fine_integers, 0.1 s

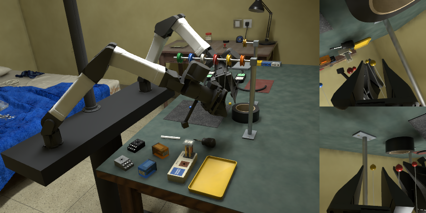R 574 86 113, 55 67 -49, -73 67 10, 36. L 564 202 107, 44 -82 -37, 88 33 34, 36. Camera 919 -815 576, -52 75 -40, 84 54 -8
57446,8620,11269,-8060,19837,5984,3561,56378,20186,10683,13100,14847,-4591,3649

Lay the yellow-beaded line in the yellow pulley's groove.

57445,8620,11269,-8056,19837,5975,3561,56365,20198,10673,13082,14856,-4570,3649
